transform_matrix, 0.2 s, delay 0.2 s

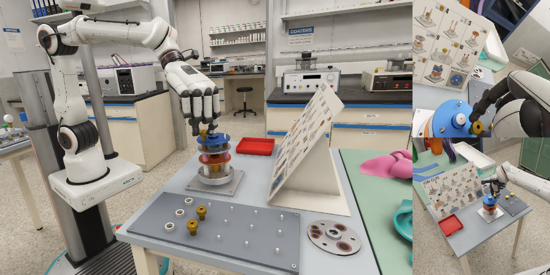R 612 142 175, 0 0 -100, 99 -13 0, 0, tips 6 54 176, 37 80 178, 10 63 99, -14 58 89, -31 58 79. Base. Camera 1050 -327 373, -64 70 -33, 75 65 -7
matrix: 0.131 0.991 0.001 0.612 0.991 -0.131 -0.002 0.142 -0.001 0.001 -1.000 0.175; gripper: 0.000; thumb: 0.006 0.054 0.176; index: 0.037 0.080 0.178; middle: 0.010 0.063 0.099; ring: -0.014 0.058 0.089; little: -0.031 0.058 0.079
base: 0.000 0.000 0.000

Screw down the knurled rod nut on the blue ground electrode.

matrix: 0.131 0.991 0.001 0.612 0.991 -0.131 -0.002 0.142 -0.002 0.001 -1.000 0.175; thumb: 0.019 0.058 0.174; index: 0.030 0.074 0.175; middle: 0.010 0.063 0.098; little: -0.030 0.058 0.079
